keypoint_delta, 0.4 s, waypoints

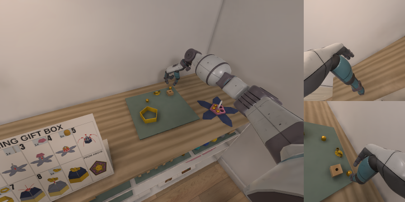R 146 575 796, 0 100 -1, -91 0 42, 18, tips 21 31 153, 23 85 154, 9 54 93. L -585 268 322, 0 100 0, 41 0 -91, 119, tips 22 14 152, 30 -130 154, 6 -130 154. Base. Head -24 44. Camera 1464, 0 70 72, 100 0 0

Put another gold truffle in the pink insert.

R501505499504500501496500504t500499500i500500500m500500500 L501500500499499499499499500 B500500500 E500500
